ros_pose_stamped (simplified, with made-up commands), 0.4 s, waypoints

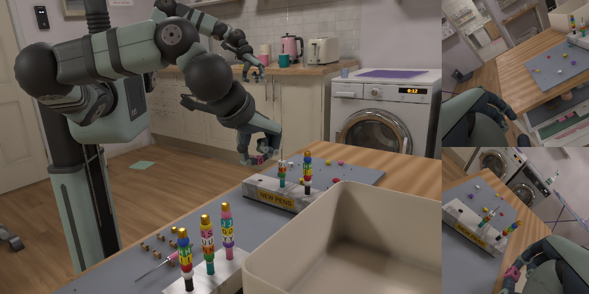R 510 -413 175, 0 5 -100, 76 65 3, 4, tips 15 26 90, 15 49 92, 5 38 53, -9 36 47. L 472 273 218, -15 -31 -94, -91 42 1, 13, tips 14 -21 90, 14 -58 92, 5 -36 62, -8 -34 55. Base. Camera 531 -993 410, -14 94 -32, 99 13 -8
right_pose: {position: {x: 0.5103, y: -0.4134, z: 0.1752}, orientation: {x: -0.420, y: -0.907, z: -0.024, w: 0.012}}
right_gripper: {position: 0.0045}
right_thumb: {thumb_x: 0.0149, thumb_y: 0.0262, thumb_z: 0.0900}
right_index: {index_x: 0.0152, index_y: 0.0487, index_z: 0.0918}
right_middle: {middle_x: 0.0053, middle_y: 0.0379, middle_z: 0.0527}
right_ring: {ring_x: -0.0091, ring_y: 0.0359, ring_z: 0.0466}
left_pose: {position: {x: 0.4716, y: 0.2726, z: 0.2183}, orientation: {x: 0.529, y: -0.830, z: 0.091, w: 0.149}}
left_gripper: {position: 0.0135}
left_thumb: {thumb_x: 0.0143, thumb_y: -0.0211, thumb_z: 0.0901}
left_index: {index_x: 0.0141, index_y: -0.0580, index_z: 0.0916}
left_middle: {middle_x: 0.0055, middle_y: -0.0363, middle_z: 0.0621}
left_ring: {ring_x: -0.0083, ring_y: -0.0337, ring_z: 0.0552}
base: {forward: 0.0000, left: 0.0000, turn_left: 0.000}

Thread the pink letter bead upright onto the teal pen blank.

right_pose: {position: {x: 0.5545, y: -0.3103, z: 0.1629}, orientation: {x: -0.351, y: -0.936, z: -0.030, w: 0.008}}
right_gripper: {position: 0.0000}
right_thumb: {thumb_x: 0.0152, thumb_y: 0.0318, thumb_z: 0.0875}
right_index: {index_x: 0.0163, index_y: 0.0430, index_z: 0.0889}
right_middle: {middle_x: 0.0053, middle_y: 0.0379, middle_z: 0.0526}
right_ring: {ring_x: -0.0091, ring_y: 0.0359, ring_z: 0.0465}
left_pose: {position: {x: 0.4716, y: 0.2729, z: 0.2183}, orientation: {x: 0.529, y: -0.830, z: 0.092, w: 0.149}}
left_gripper: {position: 0.0137}
left_thumb: {thumb_x: 0.0140, thumb_y: -0.0203, thumb_z: 0.0902}
left_index: {index_x: 0.0147, index_y: -0.0589, index_z: 0.0914}
left_middle: {middle_x: 0.0055, middle_y: -0.0363, middle_z: 0.0622}
left_ring: {ring_x: -0.0084, ring_y: -0.0336, ring_z: 0.0544}
